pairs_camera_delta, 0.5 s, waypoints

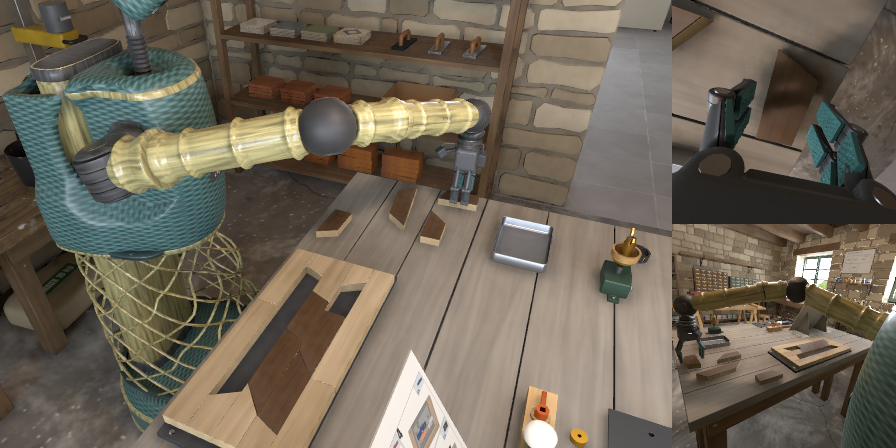R 354 -91 1424, 2 81 59, 36 -55 75, 71. Camera 800, -1 -81 -58

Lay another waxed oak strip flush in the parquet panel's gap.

position x=-1 y=+5 z=+4 rotation rx=+0.0 ry=+0.0 rz=+0.0 grip=-34
